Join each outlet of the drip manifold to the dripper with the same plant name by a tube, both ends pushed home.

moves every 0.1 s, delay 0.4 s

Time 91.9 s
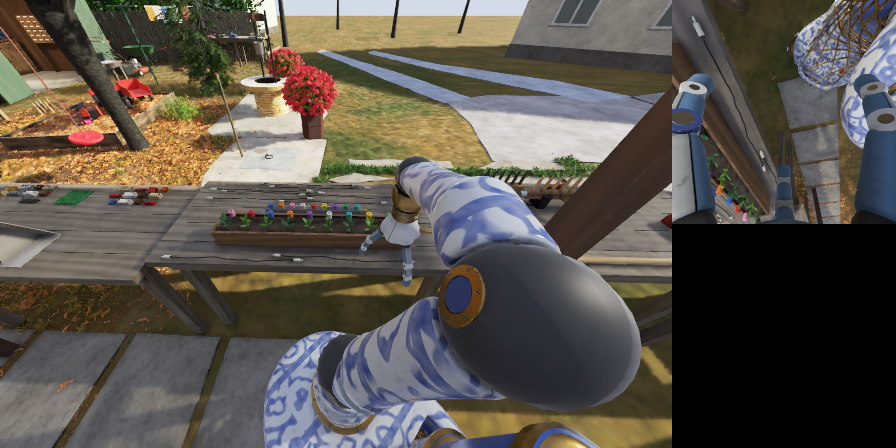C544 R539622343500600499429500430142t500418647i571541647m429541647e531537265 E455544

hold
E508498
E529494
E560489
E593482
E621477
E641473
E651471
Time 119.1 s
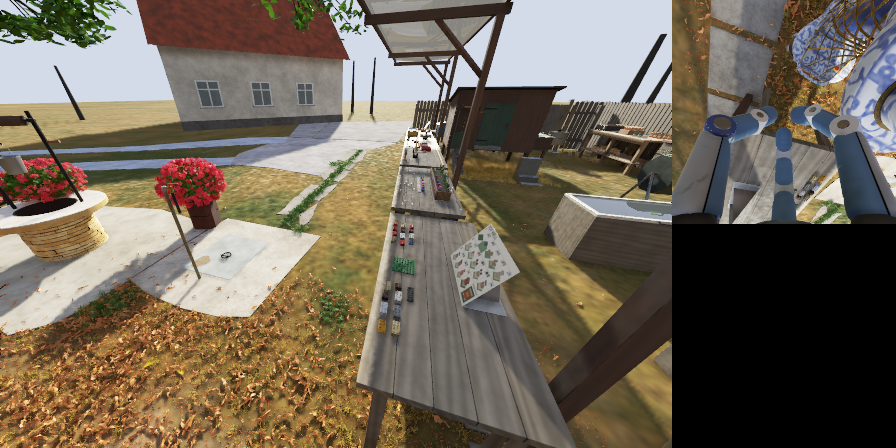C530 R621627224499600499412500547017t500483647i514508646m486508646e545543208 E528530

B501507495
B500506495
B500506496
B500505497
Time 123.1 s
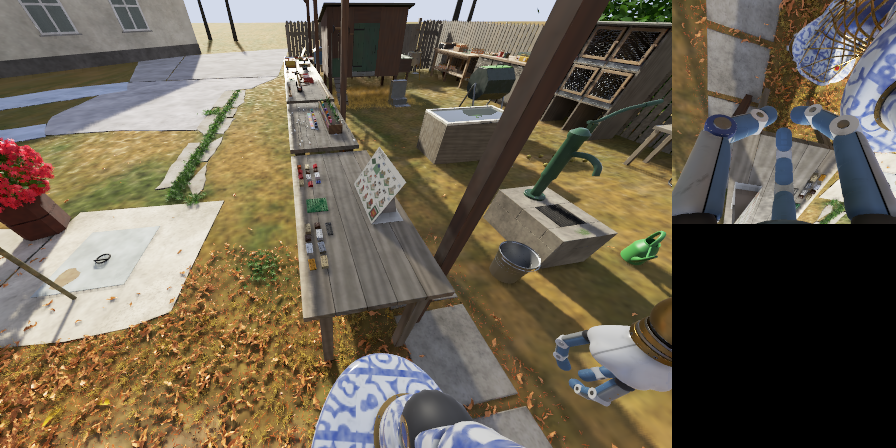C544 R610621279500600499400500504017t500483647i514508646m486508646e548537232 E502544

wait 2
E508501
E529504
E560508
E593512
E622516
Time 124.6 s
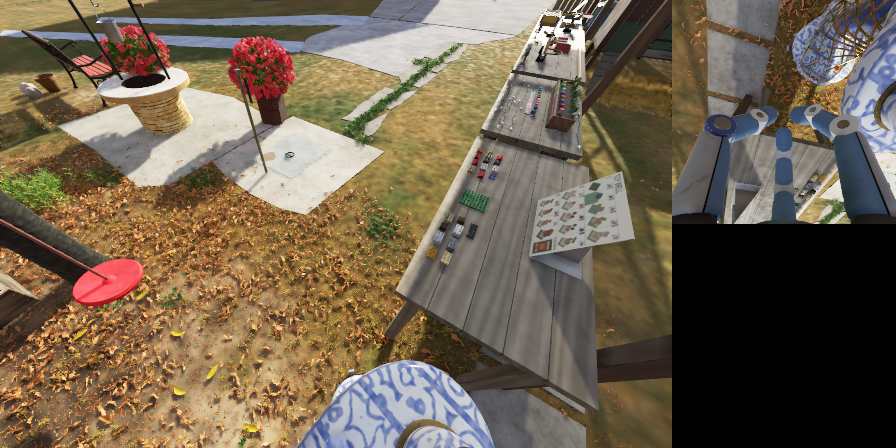C552 R613618187499600500433500574017t500483647i514508646m486508646e536535198 E548551

hold
hold
hold
hold
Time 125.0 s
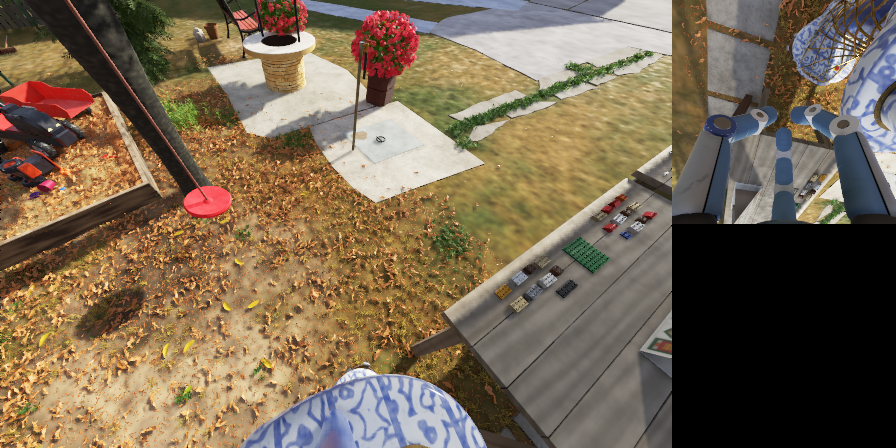C555 R583617143499600500473500596017t500483647i514508646m486508646e518534187 E574555

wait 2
B499502499
B498504497
B498506495
B499505496
hold
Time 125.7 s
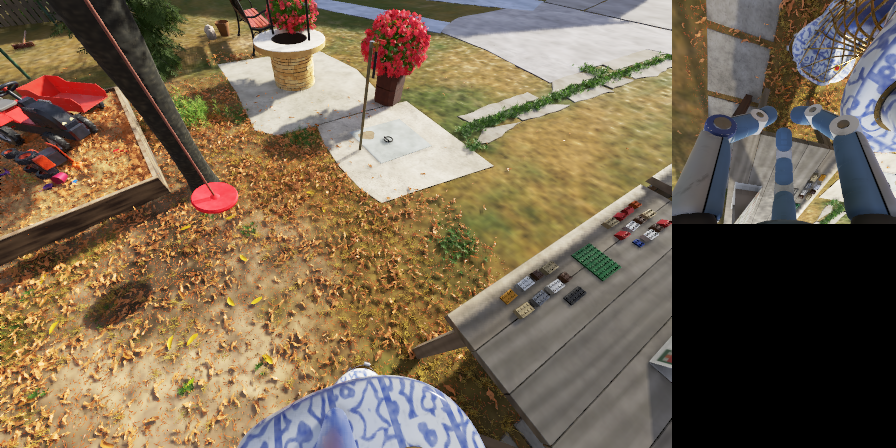C555 R581617141499600500475500597017t500483647i514508646m486508646e517534187 E575555

hold
hold
hold
hold
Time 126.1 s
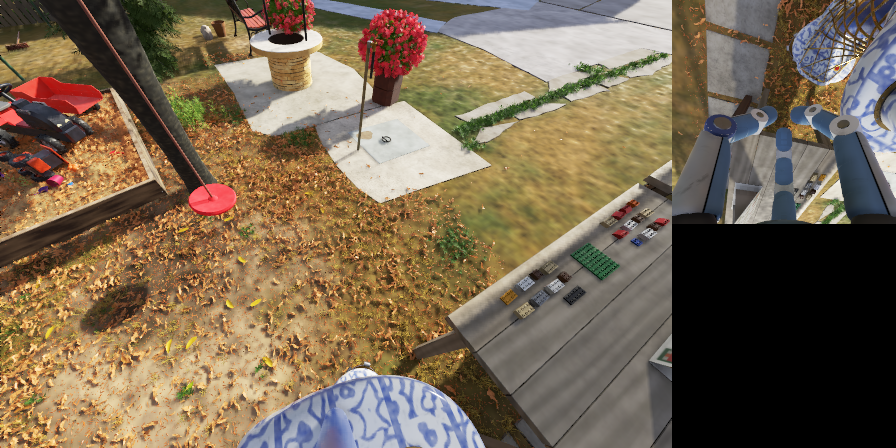C555 R581617141499600500475500597017t500483647i514508646m486508646e517534186 E575555

hold
hold
hold
hold
hold
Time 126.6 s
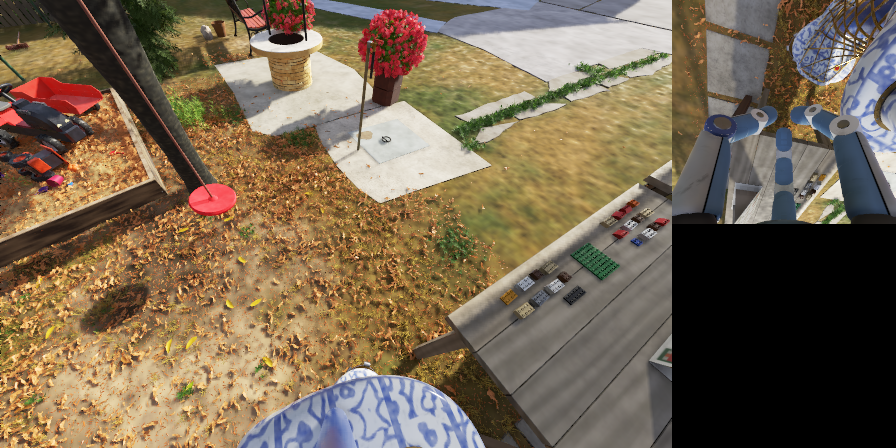C555 R581617141499600500475500597017t500483647i514508646m486508646e517534187 E575555

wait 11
B501501500
hold
hold
hold
hold
hold
hold
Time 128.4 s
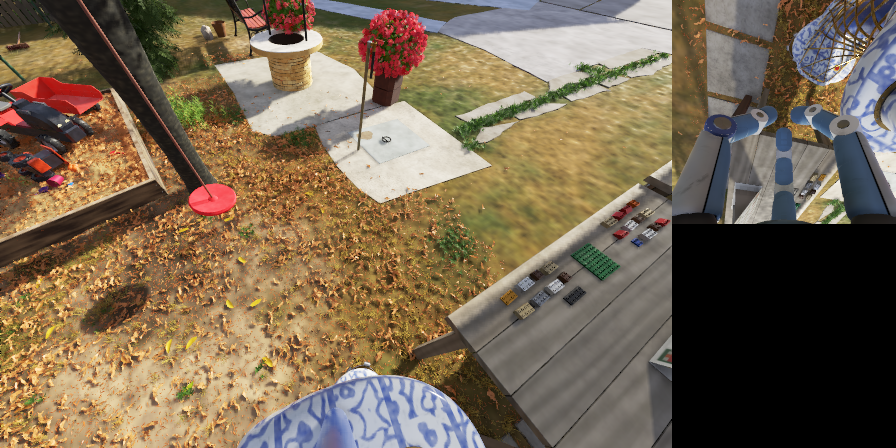C555 R581617141499600500475500597017t500483647i514508646m486508646e517534187 E575555

hold
hold
hold
hold
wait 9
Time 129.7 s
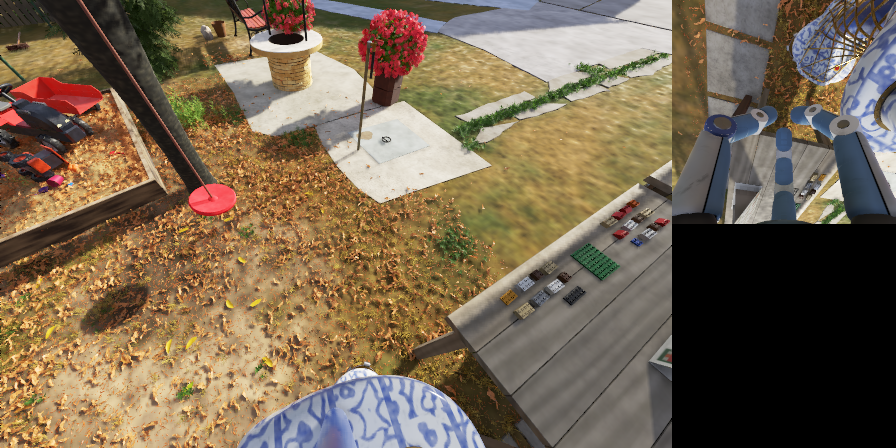C555 R581617141499600500475500597017t500483647i514508646m486508646e517534187 E575555

B500495500
B501487500
B501478501
B501470501
B501463501
B502456500
B503452500
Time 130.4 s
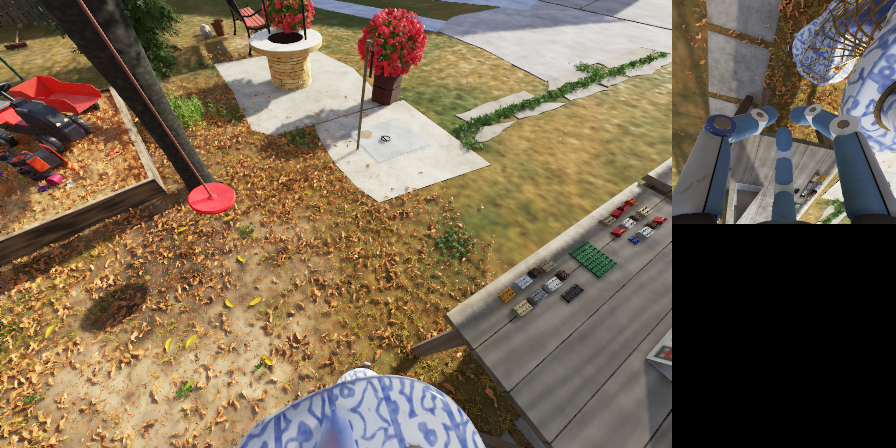C555 R581617141499600500475500597017t500483647i514508646m486508646e517533188 E575555

B503449500
B503448501
B503448500
B504450500
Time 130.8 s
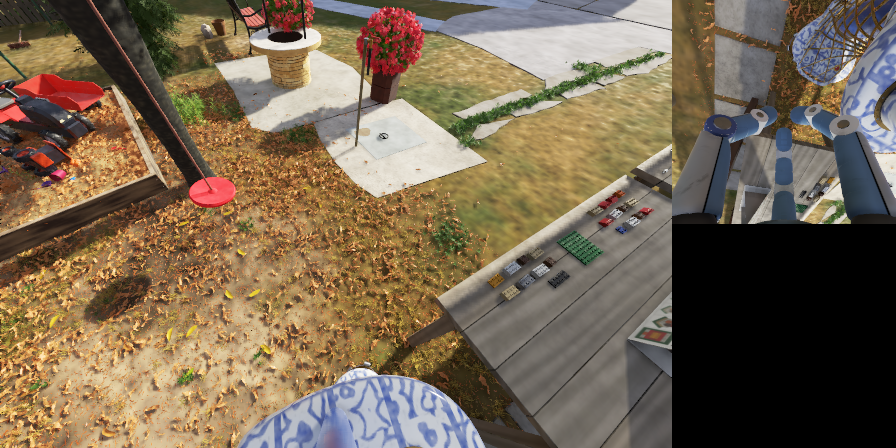C555 R581617141499600500475500597017t500483647i514508646m486508646e517534189 E575555

B503454500
B503458501
B502465500
B502472500
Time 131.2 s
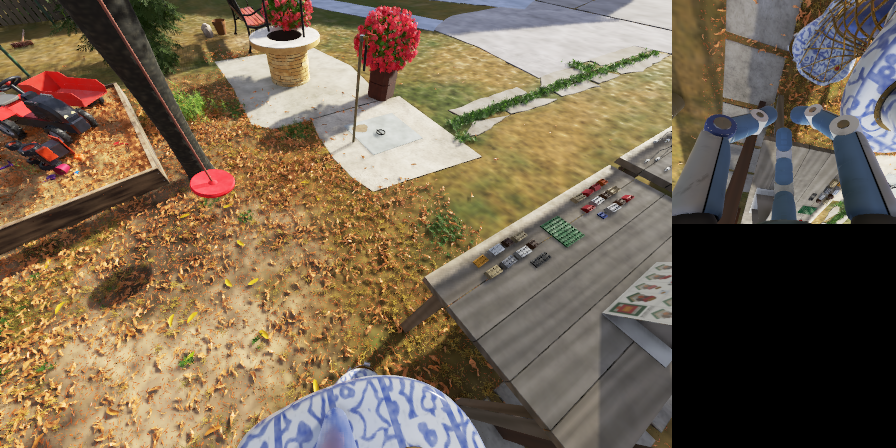C555 R581617141499600500475500597017t500483647i514508646m486508646e517534187 E575555

B501481500
B501490500
hold
hold
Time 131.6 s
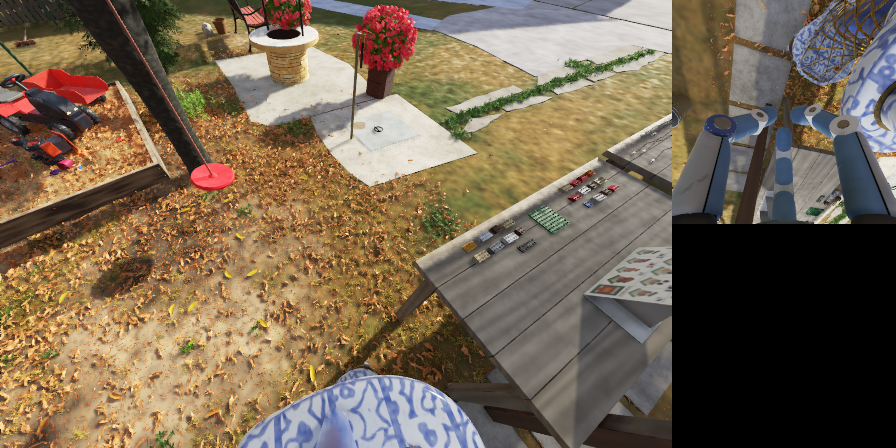C555 R581617141499600500475499597017t500483647i514508646m486508646e517534189 E575555

hold
hold
hold
B496503500
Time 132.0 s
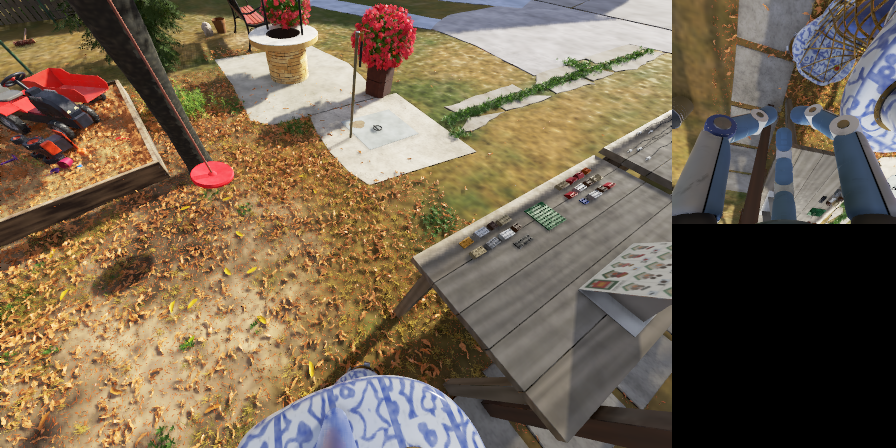C555 R581617141499600500475500597017t500483647i514508646m486508646e517534187 E575555

B489509500
B481516500
B474521500
B470524500
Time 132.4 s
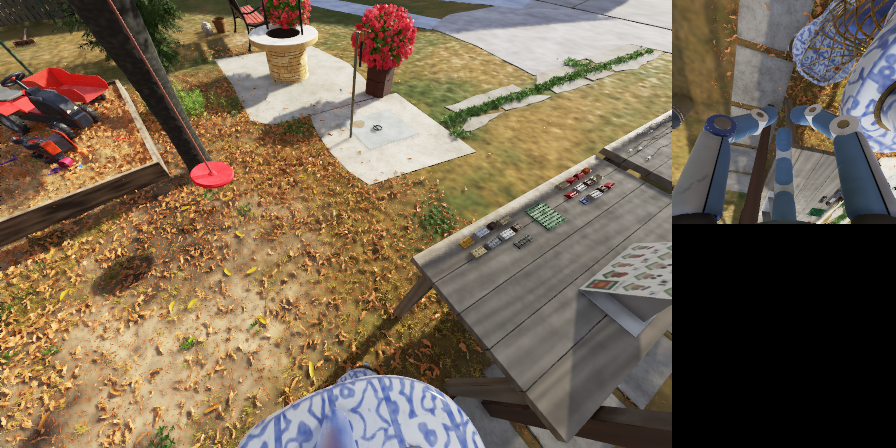C555 R581617141499600500475500597017t500483647i514508646m486508646e517534187 E575555

B468526501
B468526501
B469525500
B473522500
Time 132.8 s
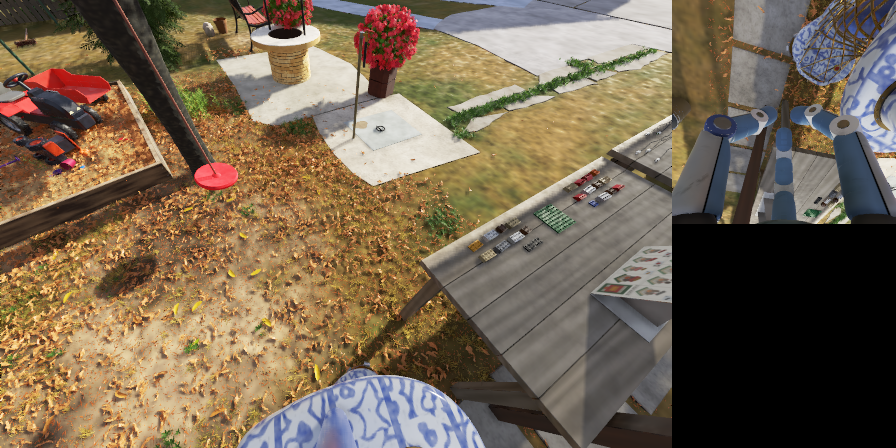C555 R581617141499600500475500597017t500483647i514508646m486508646e519534186 E575555

B478518500
B485512500
B493505500
hold
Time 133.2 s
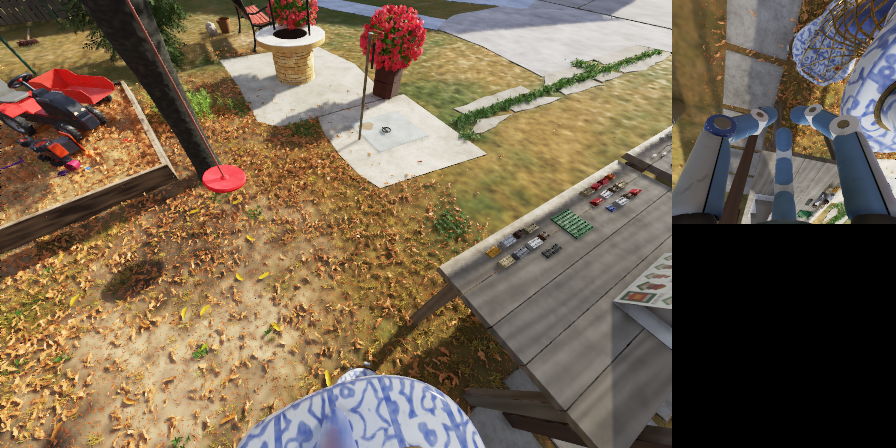C555 R581617141499600500475500597017t500483647i514508646m486508646e519534186 E575555

B499500500
B498502500
B497502500
B497503500
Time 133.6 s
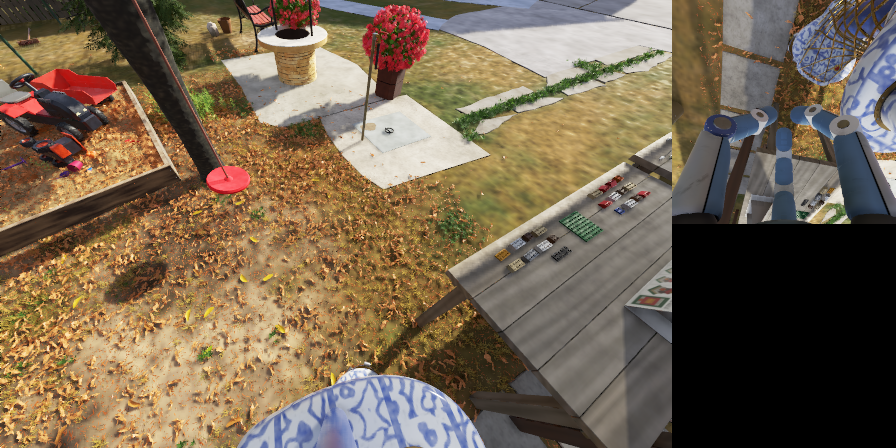C555 R581617141499600500475500597017t500483647i514508646m486508646e518533187 E575555

B497503500
B496504500
B495504500
B494504500
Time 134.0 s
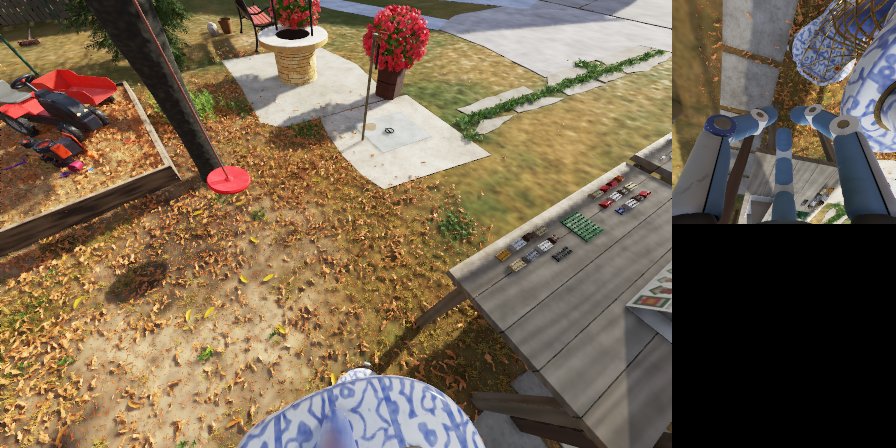C555 R581617141499600500475500597017t500483647i514508646m486508646e518534187 E575555

B494505500
B493505500
B493506500
B493506500
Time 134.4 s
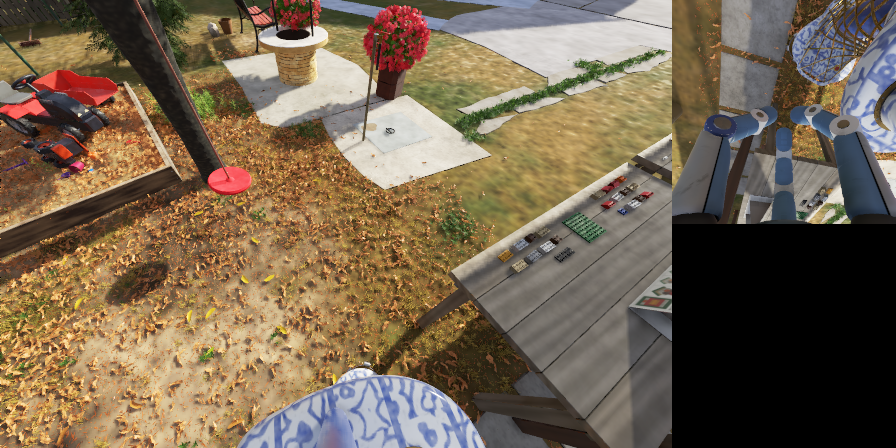C555 R581617141499600500475500597017t500483647i514508646m486508646e517534187 E575555

B492506500
B492506500
B492507500
B492507500
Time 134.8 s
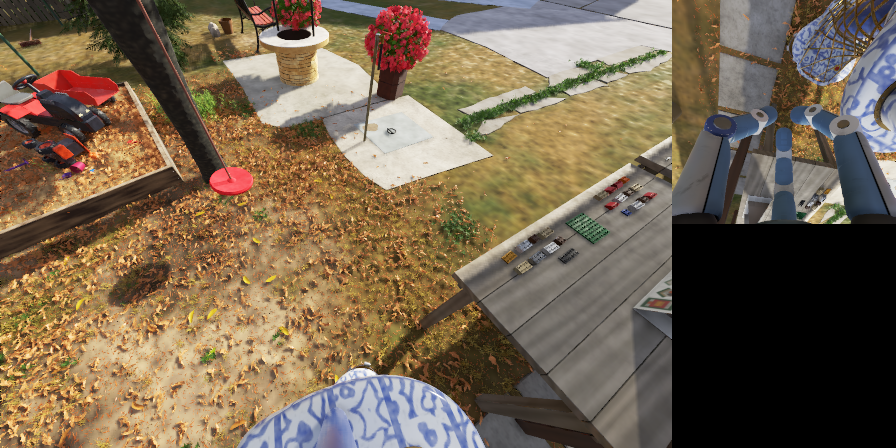C555 R581617141499600500475500597017t500483647i514508646m486508646e517534187 E575555

B491507501
B491507501
B491507500
B492506500
